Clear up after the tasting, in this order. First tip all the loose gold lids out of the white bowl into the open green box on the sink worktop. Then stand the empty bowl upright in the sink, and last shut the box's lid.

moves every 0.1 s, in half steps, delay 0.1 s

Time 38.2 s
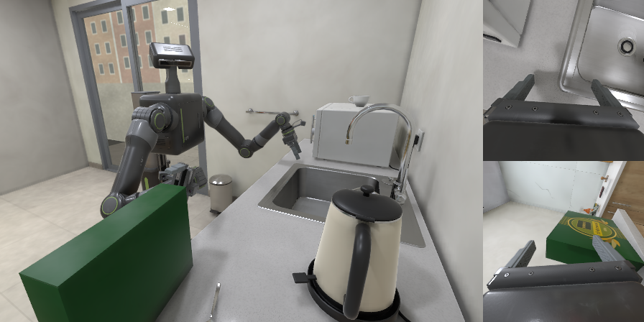C519 R452566376484479404471594485110e393604426 L578597550544589487471500404110e507596585

hold
hold
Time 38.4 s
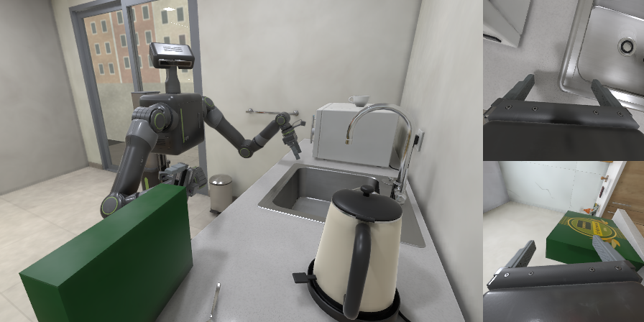C519 R452566376484479404471594485110e393604426 L578597550544589487471500404110e507596585

hold
hold
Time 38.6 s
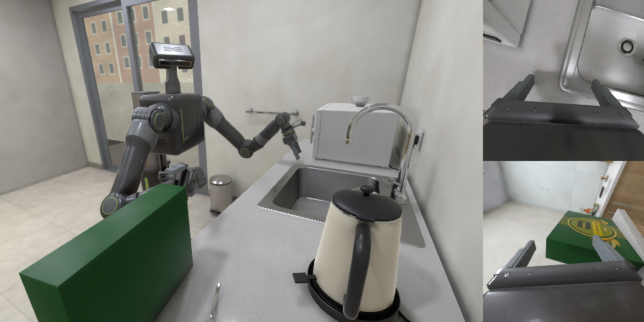C519 R452566376484479404471594485110e393604426 L578597550544589487471500404110e507596585

hold
hold
